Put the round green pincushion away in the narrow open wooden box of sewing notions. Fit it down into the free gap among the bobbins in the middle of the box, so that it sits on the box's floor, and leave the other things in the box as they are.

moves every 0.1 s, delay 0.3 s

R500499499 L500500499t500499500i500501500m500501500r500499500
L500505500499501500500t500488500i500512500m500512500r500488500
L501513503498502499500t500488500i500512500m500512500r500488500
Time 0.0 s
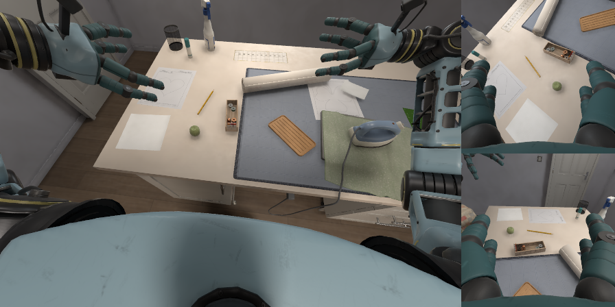C563 R558557352405515529527489596112t519434631i519566631m481566631r481434631e607586269 L452555329552559561554533422112t519566631i519434631m481434631r481566631e382579265

L502524506496503499500t500489500i500511500m500511500r500489500
L503535510494504499500t500489500i500511500m500511500r500489500
R500500498 L503544512493506499500t500493500i500507500m500507500r500493500
L504551514492507498500t500493500i500512501m500512501r500488501
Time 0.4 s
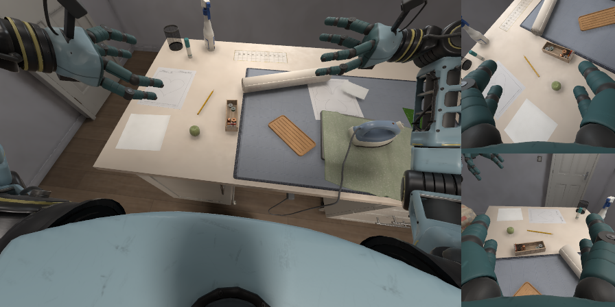C563 R558557352405515529527489596112t519434631i519566631m481566631r481434631e607585269 L452557330553560560553532421095t519555631i519444631m481444631r481556631e382580265

L505555514491507498500i500504500m500504500r500496500
L506557514490507498500t500499500i500500499m500500499r500500499
L507558514490508498500t500488500i500516499m500516499r500484499
L507558513491508498500t500499500i500501500m500501500r500499500
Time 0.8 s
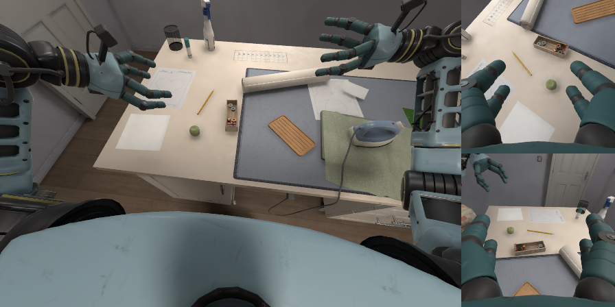C563 R558557352405515529527489596112t519434631i519566631m481566631r481434631e607586269 L453570334557563552548525416077t519546631i519453632m481453632r481547632e385587262

L508559512491508498500t500491499i500515499m500515499r500485499
L508558510491507498500t500505500i500494500m500494500r500506500e510512505
L508552508491506498500t500505500e511512507
R500499499 L508544506493505499500i500491500m500491500r500509500e511511508
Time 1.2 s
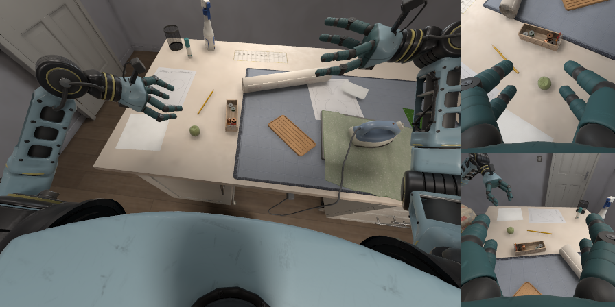C563 R558557352405515529527489596112t519434631i519566631m481566631r481434631e607586269 L456592339564567538540513409062t519540632i519462632m481462632r481538632e387591260

L507534504495504499500
L505526502496503500500
L503516501497502500500
hold
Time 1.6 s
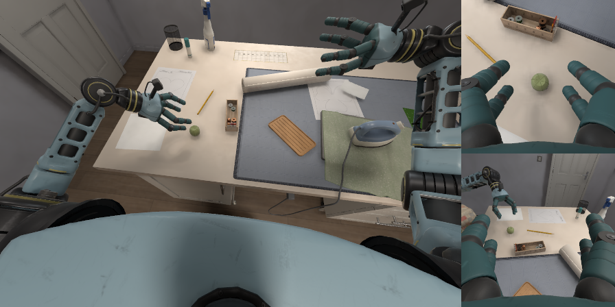C563 R558557352405515529527489596112t519434631i519566631m481566631r481434631e607585269 L459609342568568526533503406070t519544631i519457632m481457632r481543632e391595261

L501503499
hold
hold
hold
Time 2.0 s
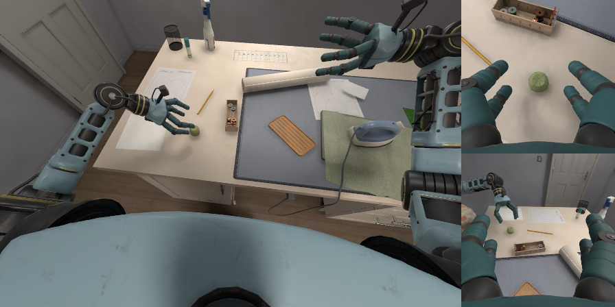C563 R558557352405515529527489596112t519434631i519566631m481566631r481434631e607585269 L460614343569569522531500405072t519544631i519456631m481456631r481544631e392596263

hold
hold
L499498498
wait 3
L501501499
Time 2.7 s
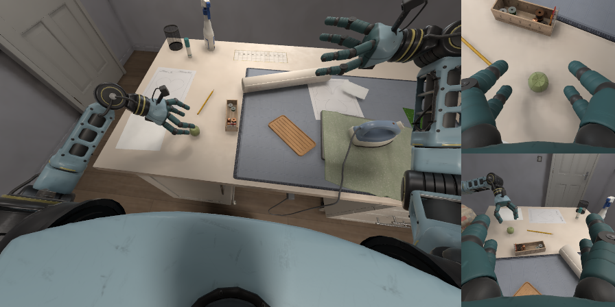C563 R558557352405515529527489596112t519434631i519566631m481566631r481434631e607585269 L460614343569569522531500405072t519544631i519456631m481456631r481544631e392596263

L506506501t500489500i500511500m500511500r500489500
L512512503
L515519503t500490500i500511500m500511500r500489500
L515523503501501500500t500493498i500511498m500511498r500489498
L511523502t500498500i500503500m500503500r500497500
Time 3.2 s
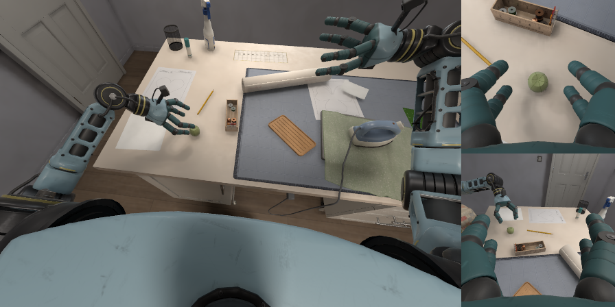C563 R558557352405515529527489596112t519434631i519566631m481566631r481434631e607585269 L460614343569569522531500405071t519544631i519456631m481456631r481544631e392597263

L507520500
L503515500
L502512499i500499500m500499500r500501500
L501507499
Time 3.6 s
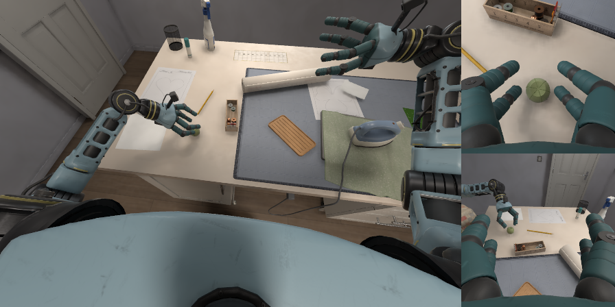C563 R558557352405515529527489596112t519434631i519566631m481566631r481434631e607585269 L465622344569569522530500405044t519531631i519470631m481470631r481530631e395599264

hold
hold
hold
hold
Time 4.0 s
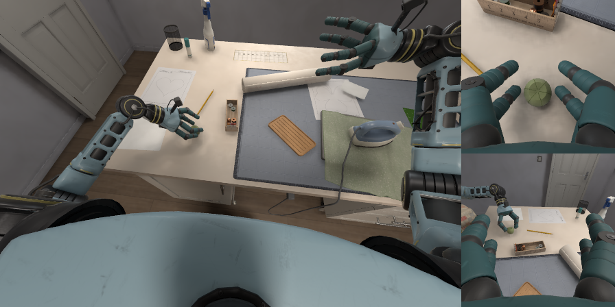C563 R558557352405515529527489596112t519434631i519566631m481566631r481434631e607585269 L466626345569569522530500405047t519532631i519469631m481469631r481531631e396601263

Lt500494500i500505500m500505500r500495500
hold
Lt500494500i500505500m500505500r500495500
Lt500498500i500502500m500502500r500498500
Lt500493498i500510498m500510498r500490498
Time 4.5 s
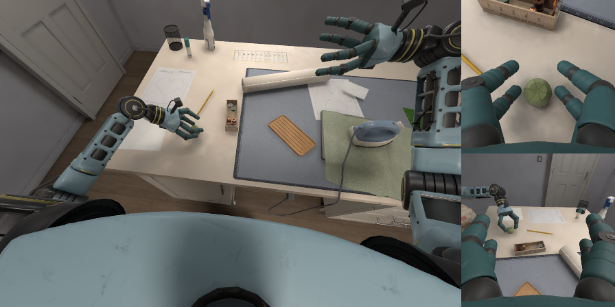C563 R558557352405515529527489596112t519434631i519566631m481566631r481434631e607585269 L466627345569569522530500405045t519531631i519469631m481469631r481531631e396601263

Lt500498500i500501500m500501500r500499500
L500496499t500494498i500508498m500509498r500491498
L500491499t500502501i500498501m500502500r500498500
L501482500499501499500
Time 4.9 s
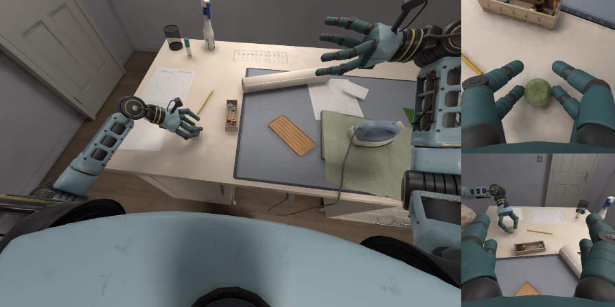C563 R558557352405515529527489596112t519434631i519566631m481566631r481434631e607585269 L466627345569569522530500405029t519523631i519477631m481475631r481525631e396601263

L504472502499502499500i500497501e503497514
L508468505498504499500
L513470508498505500500m500503500r500497500
L513478507498504500500
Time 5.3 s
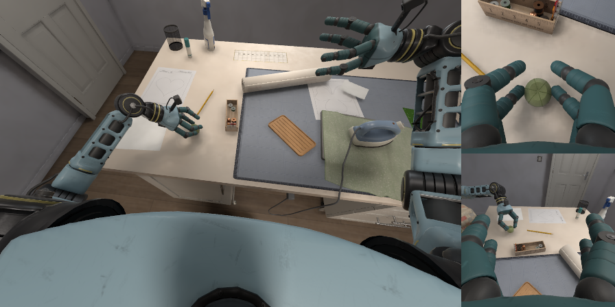C563 R558557352405515529527489596112t519434631i519566631m481566631r481434631e607585269 L466623345569569522530500405030t519523631i519477631m481474631r481525631e396600264

L509487504
L504494501m500504499r500497499
hold
Lr500496499
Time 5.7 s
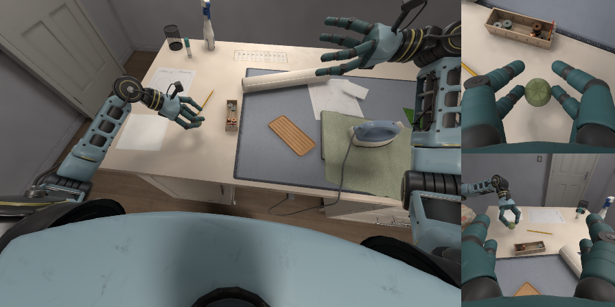C563 R558557352405515529527489596112t519434631i519566631m481566631r481434631e607585269 L470614347570569517525498403031t519524632i519476631m481475632r481525632e398599271

hold
L501499500m500504499r500496499
L508498506500502500500
L516497512499504499500
L526496521498506499500r500495499
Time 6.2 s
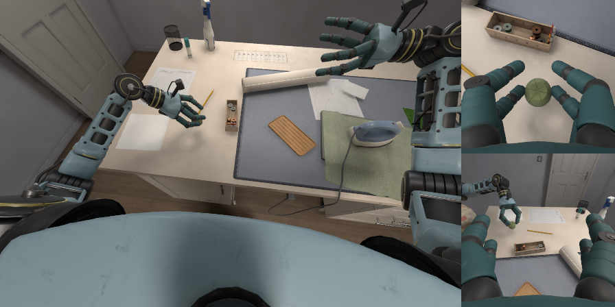C563 R558557352405515529527489596112t519434631i519566631m481566631r481434631e607586269 L470614347571569516525497403031t519524632i519476631m481475631r481525631e399599273

L534496527497507499500
L536498528497508500500
L534500525497507500500
L528501520498506500500m500505499
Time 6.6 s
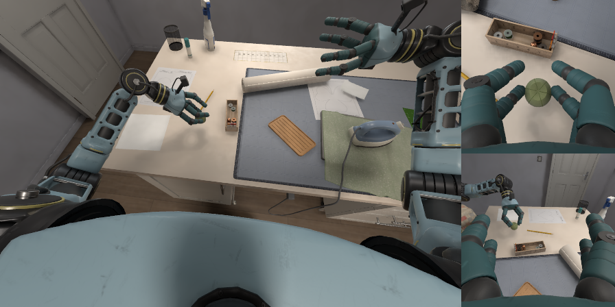C563 R558557352405515529527489596112t519434631i519566631m481566631r481434631e607586269 L475613351572569513521496402031t519524632i519476631m481475631r481525631e403599279

L521502515499504499500
L513501509m500505499
L506500504500501500500m500505498r500495498
hold
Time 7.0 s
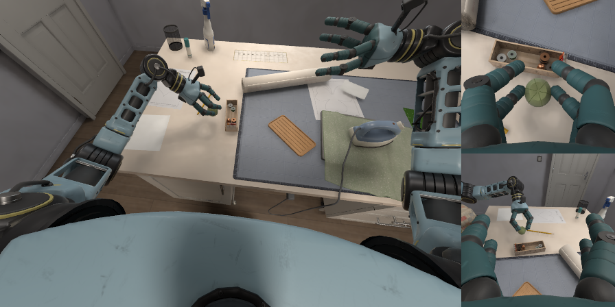C563 R558557352405515529527489596112t519434631i519566631m481566631r481434631e607585268 L486613360573569504513492401031t519524632i519476631m481475631r481525631e414597291

hold
Lr500495499
hold
L504500500
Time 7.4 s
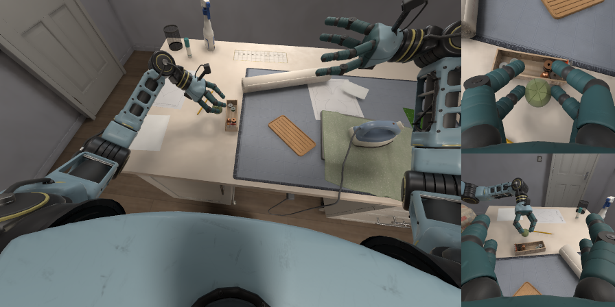C563 R558557352405515529527489596112t519434631i519566631m481566631r481434631e607586269 L489613362573569502510491401031t519524632i519476631m481476631r481524631e418596294

L513499504
L523500508500499500500m500505499
L532502511
L534506511e529498512
L529512509r500494500
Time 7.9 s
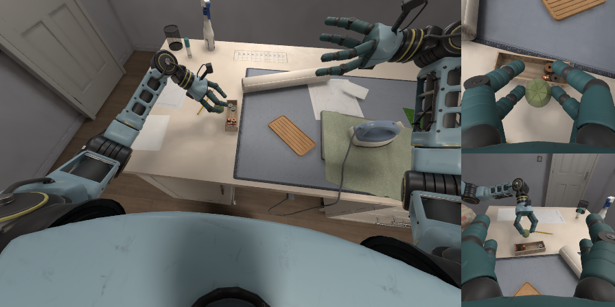C563 R558557352405515529527489596112t519434631i519566631m481566631r481434631e607586269 L491613363573569502510491401031t519524632i519476631m481476631r481524631e419595295

L520516506
L510518503m500505500
L503518501
L500516499
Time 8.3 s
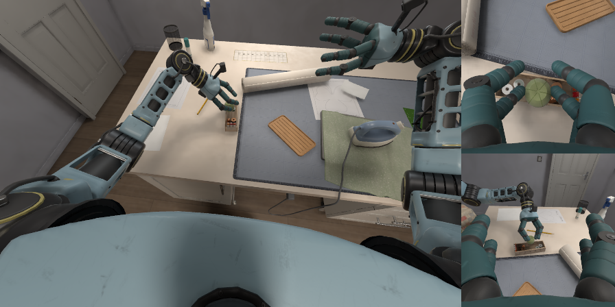C563 R558557352405515529527489596112t519434631i519566631m481566631r481434631e607585269 L502616367573569502511491401031t519524632i519476631m481476631r481524631e427594299

L499513499m500506499r500495498
L499511499
L499509499
L499507499
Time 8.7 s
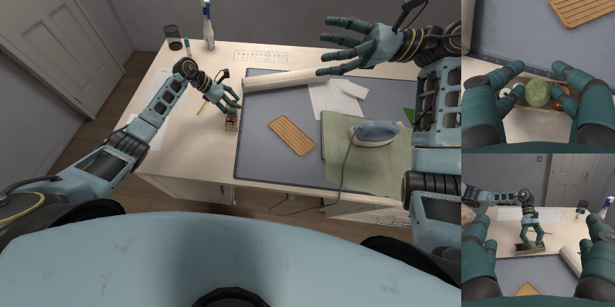C563 R558557352405515529527489596112t519434631i519566631m481566631r481434631e607585269 L504621368573569502511491401031t519524632i519476631m481475631r481524632e430595299

L499505499
hold
hold
hold
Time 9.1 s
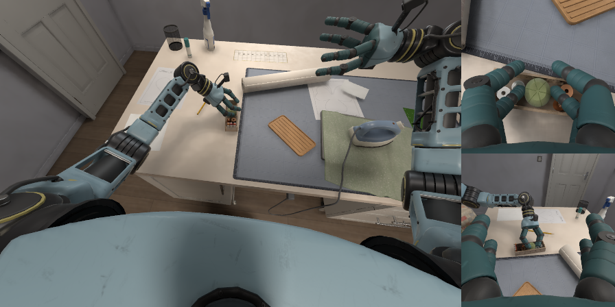C563 R558557352405515529527489596112t519434631i519566631m481566631r481434631e607585269 L504625368573569502511491401031t519524632i519476631m481475632r481524631e430596298

Lm500506498
Lt500503500i500491500m500492500r500504500
Lm500488500r500507500
Lm500487501r500508500
